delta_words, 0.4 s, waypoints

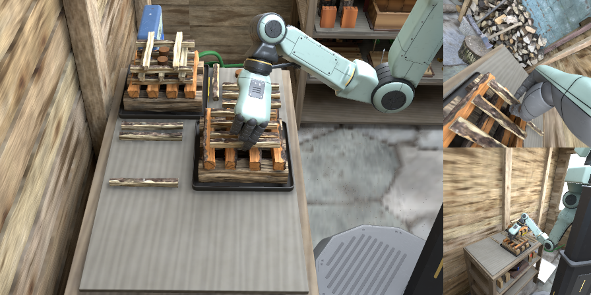R 62 883 959, -26 96 1, -2 0 -100, 4, tips 19 39 148, 21 71 150, 8 54 76, -14 51 68. Base. Camera 1015, 1 69 73, 100 -1 0

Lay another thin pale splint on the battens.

R down 15 ccw 1 close 4t501509498i502490497m500499500r500500500 B500500500
